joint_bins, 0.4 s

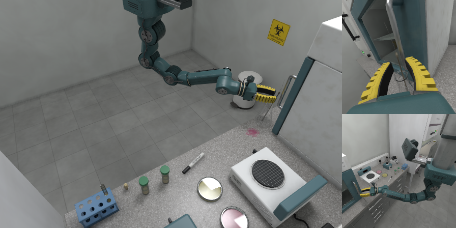R joints -23 -12 61 63 22 -29 -20, 583 234 1082, 83 55 -8, 55 -83 0, 33. Torso joints 315. Base. Camera 853 -634 1739, -54 47 -70, 67 74 -2

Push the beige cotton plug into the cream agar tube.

136 74 146 177 129 113 129 89 128 128 128 128
